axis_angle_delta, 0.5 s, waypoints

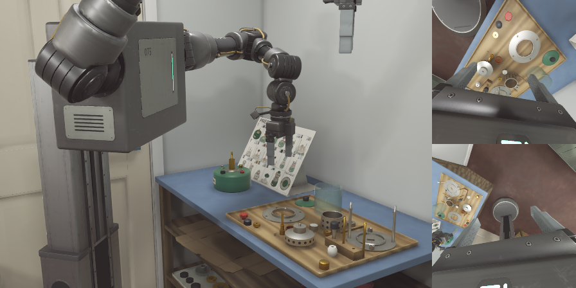R 555 -103 607, 0 0 -100, 0 -100 0, 110. L 350 431 241, 0 0 -100, 32 95 0, 110. Base. Camera 580 -1041 639, -28 93 -23, 96 28 -2

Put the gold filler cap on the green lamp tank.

right position: 0.0 0.0 0.0; rotation: 0.32 0.79 0.52 0.1
left position: 3.6 -5.4 -3.4; rotation: 0.59 0.73 -0.35 0.6; gripper: 7.0
base: 0.0 0.0 0.0
